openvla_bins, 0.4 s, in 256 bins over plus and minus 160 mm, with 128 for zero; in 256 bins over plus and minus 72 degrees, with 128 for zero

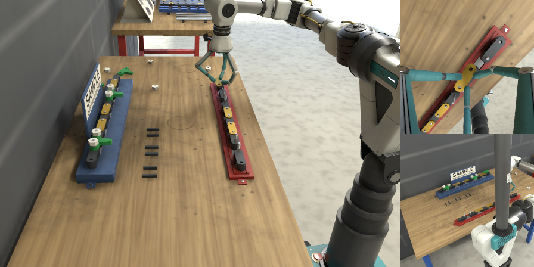R 69 -174 1418, -3 85 53, 98 -8 18, 28, tips 0 -19 167, 19 10 167, -18 10 168. Base. Camera 666, 3 -85 -53

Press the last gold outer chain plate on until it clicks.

136 132 153 128 134 132 19 128 128 128 128 128 128 128 128 128 128 128 128
